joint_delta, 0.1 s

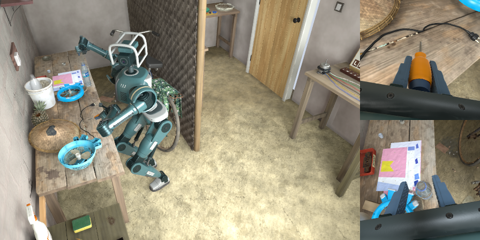R joints 117 114 -77 105 42 -111 -126, 179 -727 335, 0 -70 -72, -100 -1 1, 45. L joints 72 6 -114 125 2 -71 -90, 290 -146 63, 51 -67 -55, -79 -61 1, 30. Torso joints 265. Base. Camera 643 1626 1349, -41 -67 -62, -85 53 -1

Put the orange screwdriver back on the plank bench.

L487503486497481500505498 B500500500
